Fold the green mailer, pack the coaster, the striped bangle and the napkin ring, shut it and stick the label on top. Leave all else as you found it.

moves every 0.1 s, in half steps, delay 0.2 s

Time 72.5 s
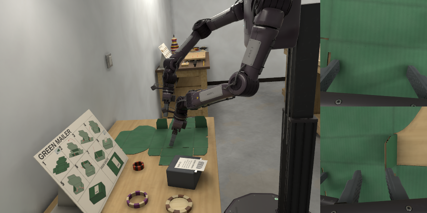C519 R494635600481594473509529595038e558524651 L498657564464593506515500599110e573571499

R559498581512502489500
R558506579512502489500
R547532567514502487500
R536562552515502486500e490520482
R521582530514502489500e474540456
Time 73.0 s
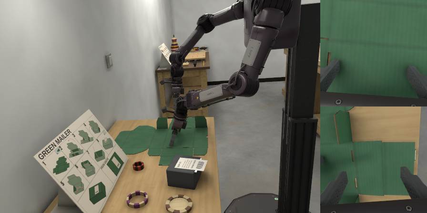C519 R510634623490598484513517598088e567519664 L498657564464593506515500599110e573571499

R507588513512502491500
R500568502509500494500
R500540498
R500522498
R502516498
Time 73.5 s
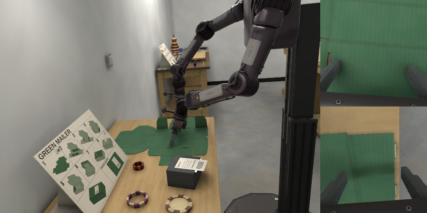C519 R516654631500600495515504599088e562529654 L498657564464593506515500599110e573571499

R498510498
R497508497
R498504490
R499502484
R498502480
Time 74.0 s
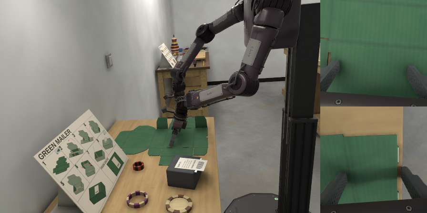C519 R516658631500600496515504599088e562532651 L498657564464593506515500599110e573571499

R498500480
R499496484
R499490484
R499480484
R498472480
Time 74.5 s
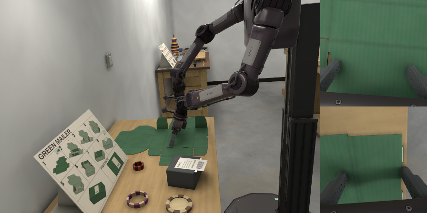C519 R515658629500600497515503599089e562532650 L498657564464593505515500599110e573571499

R497468476
R496464470e494476510
R495464466e493476508
R493468460e495482503
R495474456
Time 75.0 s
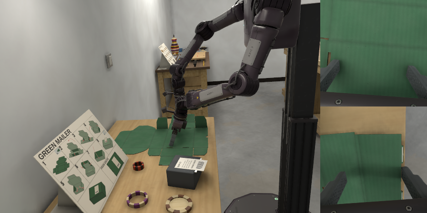C519 R515650628500600498515502599089e561528653 L498657564464593505515500599110e573571499

R493480460
R499492488
R503506522
R505534544
R506556548
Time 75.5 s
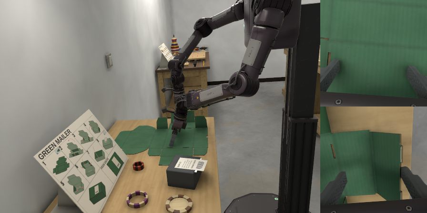C519 R514643622500600498515502599088e560524654 L498657564464593506515500599110e573571499

R506558529
R501546506498500500500
R497524488494500501500e499514486
R496500480489500504460e501498504
R496480482490500508460
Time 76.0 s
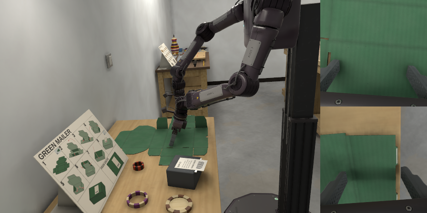C519 R516656631500600495515505599088e563531653 L498657564464593506515500599110e573571499

R499468486494500511460
R497464476502500518500
R497468468511502522500
R496480464515502523460
R497494476517502521460
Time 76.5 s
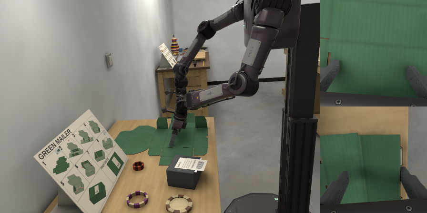C519 R515650628490599492514510598075e566527660 L498657564464593505515500599110e573571499

R498500490511502514460
R501502496503500503460
R502504498500500500460
R499502496498500500467
hold
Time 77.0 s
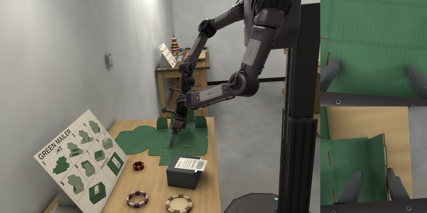C519 R514647624474597503515501599033e567526661 L498657564464593506515500599110e573571499

hold
hold
hold
hold
hold
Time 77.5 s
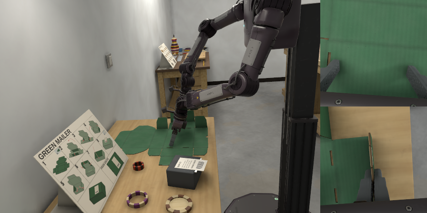C519 R514647623474597502515502599002e567526661 L498657564464593506515500599110e573571499

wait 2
R499490496506500499500
R498476492510502498500
R497466484512502497500e481486486
R495460478512502497510e476482483
R496458470510504498507
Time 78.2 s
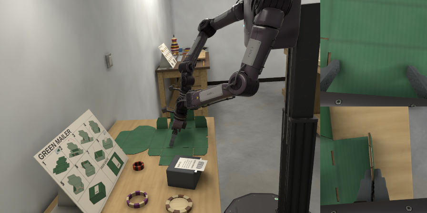C519 R514645622475597506516498599002e566525661 L498657564464593506515500599110e573571499

R494460462508504498500
R493464457508504498500
R491470449506504499500
R490476445506504499500
R490482445508504498500e467504442
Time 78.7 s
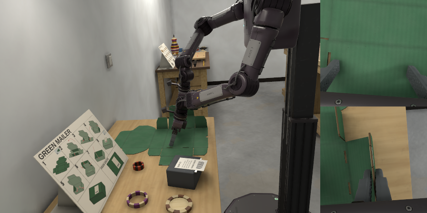C519 R513634615477596517518487598012e560522655 L498657564464593505515500599110e573571499

R490490443512504497500
R490498445514504499540
R494502462
R497504484500502500500
R500506498
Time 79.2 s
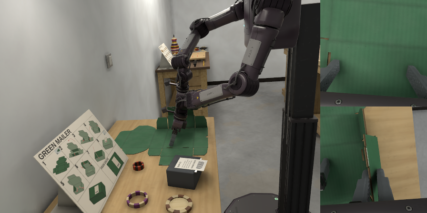C519 R511629601479594528520476595011e552524638 L498657564464593506515500599110e573571499

hold
hold
hold
hold
R500498500
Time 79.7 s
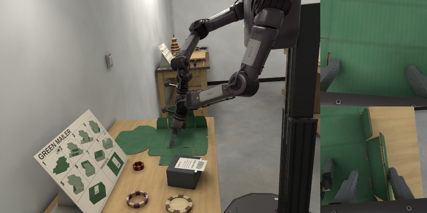C519 R511630599479594528521476595050e551525636 L498657564464593506515500599110e573571499

R500482508497498503500
R499464515493496504500
R495452513487496507500
R488452501482496510500 L511530494
R479478470482494510500e507484521 L507512494
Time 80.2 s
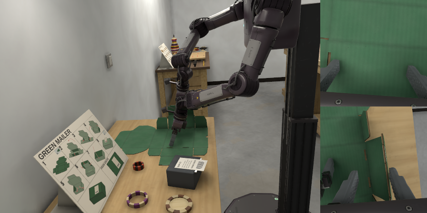C519 R511625601477594525520479596050e552523641 L498657564464593506515500599110e573571499

R471508441483494508500e493502485 L504492491499500496478
R471528431485494507500 L506472462
R478542437487496507538 L503458428
R491558457 L494466415501500496500e518498451
R497570478 L475478422502500491500
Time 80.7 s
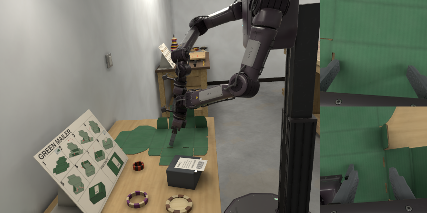C519 R504623591469595509516496599050e553521645 L498654561466594505515500599110e575572495

R498578490 L462484426502502489500
R497580497e504540462 L455488434502502491500
R497580497e505538458 L446502457502500491500
R499574494e507540458 L441516484502500489500
R502554498e507532468 L447520503500500492500
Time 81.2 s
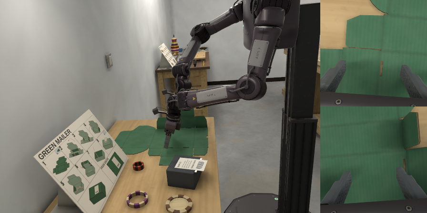C519 R502642585467594506516499599080e554532635 L491648540472596507516497599088e577571487

R502534502 L461516510501500496500
R504518501 L481508508
R506512501
R504508501
R504508501
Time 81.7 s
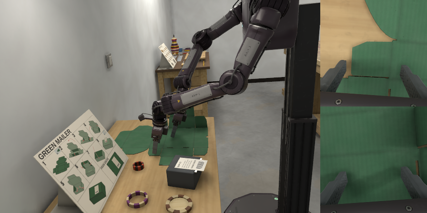C519 R501656584467594506515499599088e555539628 L478653539479597509516495599088e564567496

R504510501
R507516503
R507522503 L500500502
R509526504
R509528504
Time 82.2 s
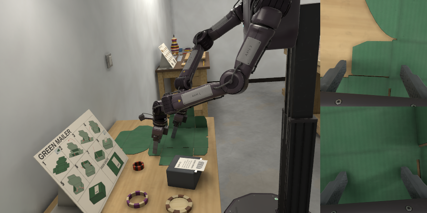C519 R501657584466594506516500599087e556540627 L478652539478597509516495599088e564567496

hold
hold
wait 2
L497500503
hold
hold
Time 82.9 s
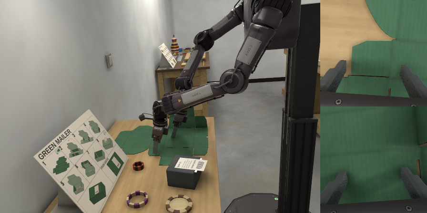C519 R501657584466594506516500599087e556540627 L479652539478597509516495599088e564567497

hold
L500512502
L502524502
L502524502
L500516500
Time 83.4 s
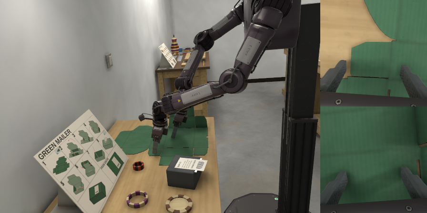C519 R501657584466594506516500599087e556540627 L478653540478597509516495599088e563566497

L500510502
L500508502
L500506508
L501506516
L503506522
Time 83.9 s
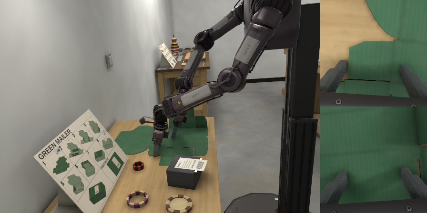C519 R501657584466594506516500599087e556540627 L478657540478597508516495599088e562566499

L506504525
L505500522
L504494520
L505482522504502499500
L505472523
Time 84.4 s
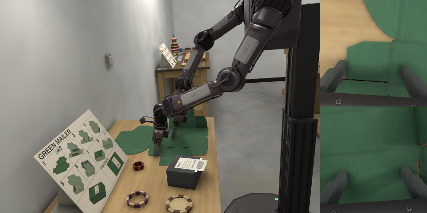C519 R501657584466594506516500599087e556540627 L478657541478597507515497599090e562566500

L506468527
L505468532
L506470538
L507472541
L508476545
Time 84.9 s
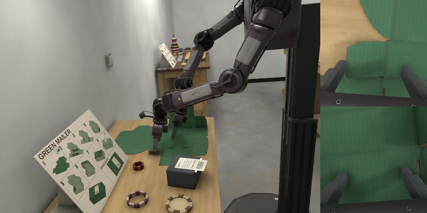C519 R501657584466594506516500599087e556540628 L479651542478597506516498599090e563567498

L507484541
L503498514
L498514480
L495538458
L493554457
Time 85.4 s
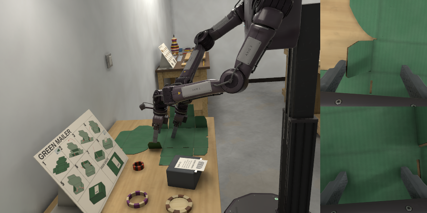C519 R501657584466594506516500599087e556541627 L480643548478597506516498599089e564567500

L496554474
L501544494502500500500
L503522512506502499500
L502500520512502499500
L504482518514502499500
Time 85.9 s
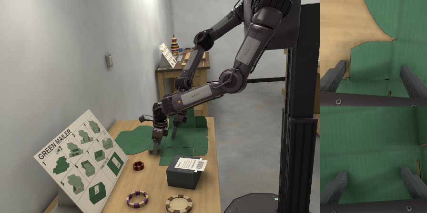C519 R501657584466594506516500599087e556540627 L478656540479597509516495598088e563566498

L505470513512504497500
L505460522e502500498
L503456532498500500480
L504464536494498501500
L503474534494498499465
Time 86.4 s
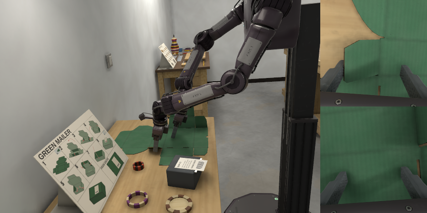C519 R501657584466594506516500599087e556540627 L480650545480596518519485597088e564567498

L503486534502500500500
L503496534514504497465
L505504534522506495500
L505508534526506496490
L505516532526506496500
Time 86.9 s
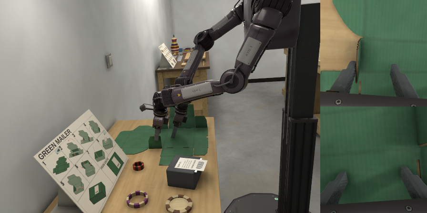C519 R501657584466594506516500599087e556540627 L481644554481596520519484597048e565567501

L505522532526506496500
L504526526520504498500
L504530520514502497500
L503528514508502498500
L502522508
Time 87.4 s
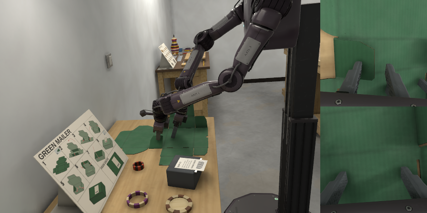C519 R501657584466594506516500599087e556540627 L482648562485590542523462590038e563566505

L501514504
L500508502
hold
hold
L502462489495498497500
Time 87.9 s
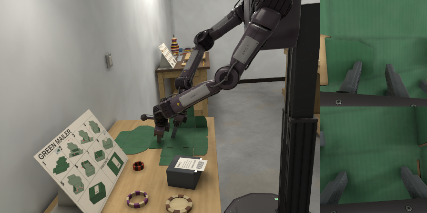C519 R501657584466594506516500599087e556540627 L483653564486588545524459588038e560564507

L507420474489498496500
L520412459485498497500
L540428448483498496540
L560458438483498496540
L577486432485498495540
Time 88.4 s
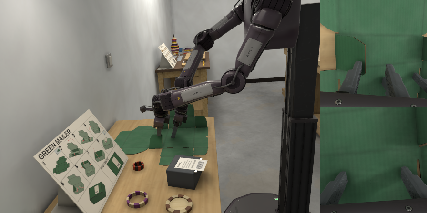C519 R501657584466594506516500599087e556540627 L485640560487591538522465591038e567568503

L585498430485498495540
L585500430485498495540
L585502430485498495540
L584508435485498495529
L580532452485498495500
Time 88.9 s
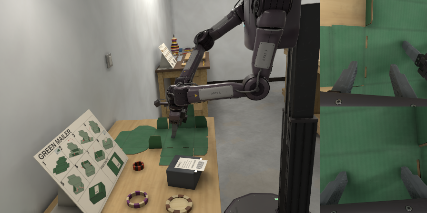C519 R501657584466594506516500599087e556540627 L505634542490596525519478596060e586575498

L574560474483498496500
L562580495485498495500
L550586505487498497500
L532568505491500498500
L511542502
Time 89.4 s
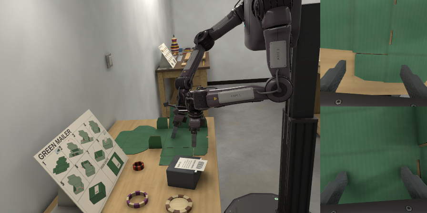C519 R501657584466594506516500599087e556540627 L525643531493599511517490598089e601574484

L500524502
L498516502
L498512502
L501508504
L502506510
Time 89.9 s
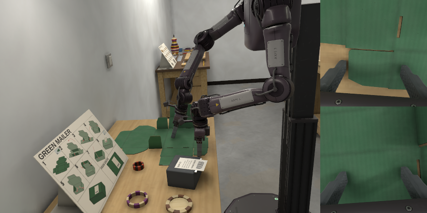C519 R501657584466594506516500599087e556540627 L530657532494600506516495599089e598573479

L503506516
L505506522
L506504527
L505500522
L505494522
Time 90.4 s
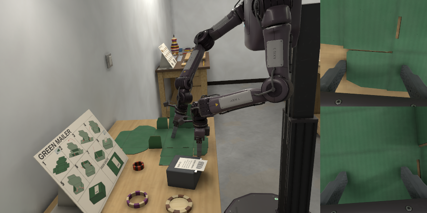C519 R501657584466594506516500599087e556540627 L530658533493600504516497599090e597573479

L505484522e503502503
L503472522
R498500502500500500500 L498502500500500500500
hold
hold
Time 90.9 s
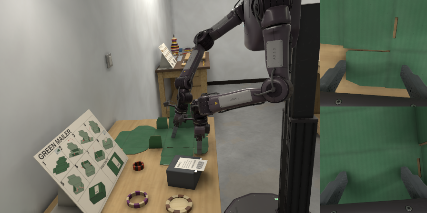C519 R501657584466594505515500599087e556540628 L531656534494600504516497599090e598573480

hold
hold
R504504499 L505498495502498502500
R504506501 L506498490
R506510501 L504502491502500500500
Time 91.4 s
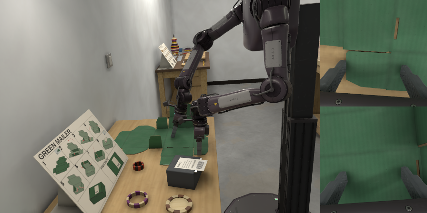C519 R501657585466594505515500599088e556540628 L530657534494600504516497599089e597573479

R506516501 L501506496502500500500
R509522502 L500508500
R511528502 L498508502
R511528504 L499504506
L501504512
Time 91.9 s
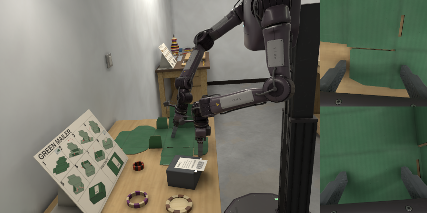C519 R501657584465593506515500599087e556540628 L531657532494600506515495599089e598572478

L501504516
L502502520
L501498516
L500490510
L501480512
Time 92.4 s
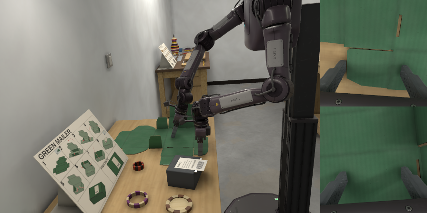C519 R501657584464593506515500599087e556541628 L531658533494600504515497599089e597573479

L501472514
L502468518
L503464522
L502464528
L503468534
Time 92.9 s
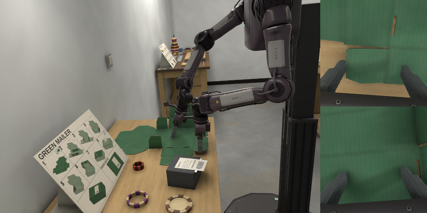C519 R501657584464593506515500599087e556541628 L531652534494600505514496599090e599573480

L504472538
L503480534
L500494508
L495510478
L493534457
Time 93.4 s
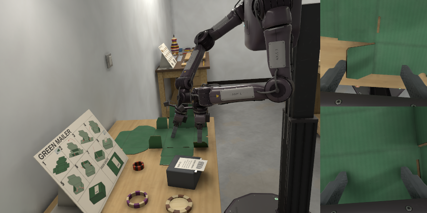C519 R501657584464593506515500599087e556541628 L532644540494600504514497599090e602574486

L494552454
L496554472
L499544496
L503524512506500499500
L502502520512500499500
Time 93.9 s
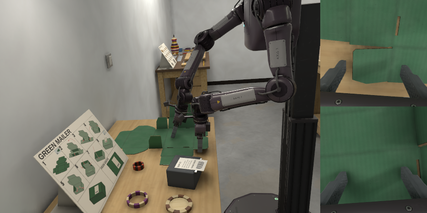C519 R501657584464593506515500599087e556541628 L531653532494600506515495599089e600573479

L502482518514500499500
L503468514512502497500
L503460522
L503458532498500500480
L504462536494500501500
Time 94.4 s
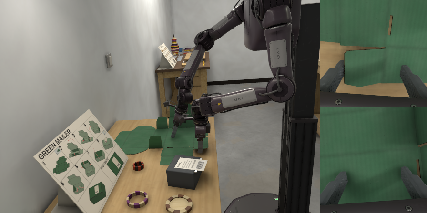C519 R501657584464593506515500599087e556541628 L531654535495599514515487598089e602573482

L504472536494500501464
L503486534504500499500
L505496534514500497460
L505502534522502495469
L505508534526502496480
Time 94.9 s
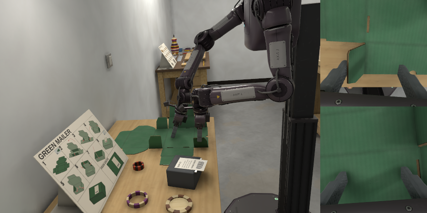C519 R501657584464593506515500599087e556541628 L533644544495599514515487598073e603575487

L505516534526502496500
L505522532526502496500
L504528528522502497500
L503530522516500499500
L501528514508500498500
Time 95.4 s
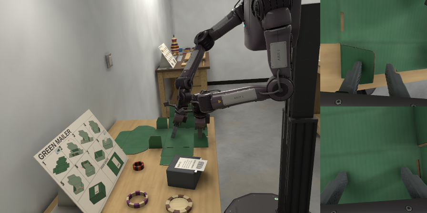C519 R501657584464593506515500599087e556541628 L534647553499593536516465592039e605575493

L500522508
L501514504
L500506502
hold
hold
